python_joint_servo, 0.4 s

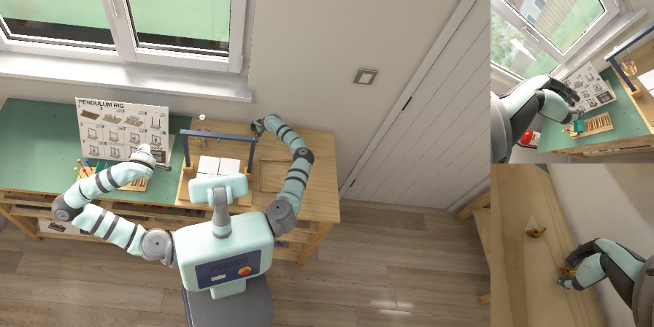R joints 83 61 -81 57 113 -43 5, 704 -345 16, 0 1 -100, 96 29 0, 29, tips 13 18 104, 20 61 105, 6 60 105. L joints 121 85 -41 128 149 -135 123, 379 198 420, 17 0 -98, -98 0 -17, 15, tips 12 -25 104, 20 -53 105, 5 -53 105. Torso joints 166. Base. Camera -348 122 1486, 50 -20 -84, -27 -96 7
right.servo_j([1.443, 1.060, -1.412, 0.997, 1.967, -0.749, 0.082])
right.gripper.move(0.029)
right.move_thumb(0.013, 0.018, 0.104)
right.move_index(0.020, 0.061, 0.105)
right.move_middle(0.006, 0.060, 0.105)
left.servo_j([2.114, 1.476, -0.712, 2.230, 2.600, -2.353, 2.151])
left.gripper.move(0.015)
left.move_thumb(0.012, -0.025, 0.104)
left.move_index(0.020, -0.053, 0.105)
left.move_middle(0.005, -0.053, 0.105)
torso.move(0.166)
base.move(0.000, 0.000, 0.000)

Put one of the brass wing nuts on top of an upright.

right.servo_j([1.439, 1.058, -1.412, 0.994, 1.964, -0.744, 0.080])
right.gripper.move(0.020)
right.move_thumb(0.013, 0.024, 0.105)
right.move_index(0.020, 0.057, 0.105)
right.move_middle(0.006, 0.055, 0.105)
left.move_thumb(0.012, -0.026, 0.104)
left.move_middle(0.005, -0.054, 0.105)
